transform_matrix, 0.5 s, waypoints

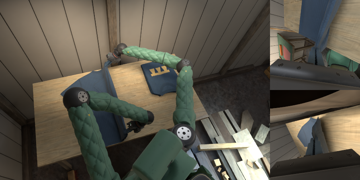R 915 -402 130, 30 57 -76, -36 -67 -64, 4. L 381 -116 130, 30 57 -77, -36 -68 -64, 3. Base. Camera 65 222 1430, 34 -41 -85, -71 -70 5
right matrix: 0.882 -0.362 0.303 0.915 -0.471 -0.673 0.569 -0.402 -0.002 -0.645 -0.764 0.130; gripper: 0.004
left matrix: 0.884 -0.358 0.301 0.381 -0.468 -0.677 0.568 -0.116 0.000 -0.643 -0.766 0.130; gripper: 0.003
base: 0.000 0.000 0.000

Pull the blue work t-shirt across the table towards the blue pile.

right matrix: 0.882 -0.380 0.280 0.880 -0.472 -0.706 0.528 -0.467 -0.003 -0.598 -0.802 0.063; gripper: 0.000
left matrix: 0.885 -0.371 0.280 0.346 -0.465 -0.705 0.535 -0.181 -0.001 -0.604 -0.797 0.065; gripper: 0.000
